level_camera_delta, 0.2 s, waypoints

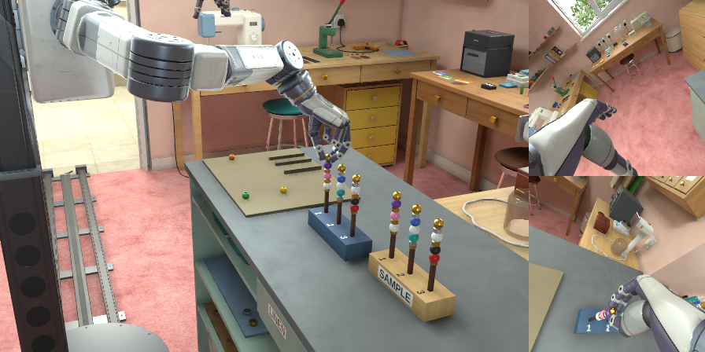R 135 415 1163, 0 100 1, 100 0 -5, 7, tips 14 35 124, 24 56 125, 6 56 125, -10 43 57, -22 41 51. L -164 206 1893, 0 100 0, -79 0 -61, 96, tips 15 12 123, 21 -106 124, 4 -106 125, -13 -107 122, -28 -104 102. Base. Camera 591, 0 37 93, 100 0 0

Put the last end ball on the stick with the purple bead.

R501501500500563500493t503513496i498492497m500494498r500499501l500500500 L500500500 B500500500
